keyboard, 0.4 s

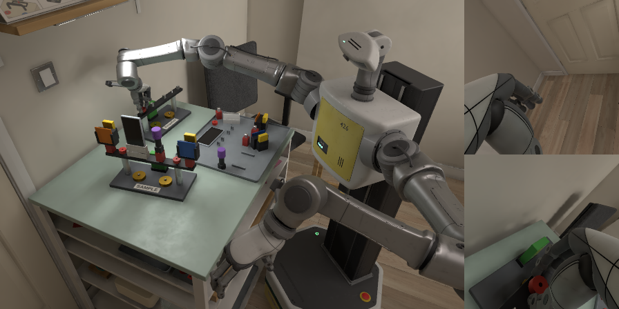R -395 731 1288, 0 100 0, 14 0 99, 23, tips 15 31 134, 26 70 135, 6 71 136, -11 46 60. L 25 640 414, 0 100 0, 93 0 38, 104, tips 9 10 133, 25 -112 135, 6 -113 135, -11 -113 131. Base. Camera 872, 0 61 79, 100 0 0

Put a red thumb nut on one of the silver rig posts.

R> r1 w1 q41 z11 thumb -1 -8 -1 index -1 6 0 middle 0 6 0 ring 0 -2 5 L> d1
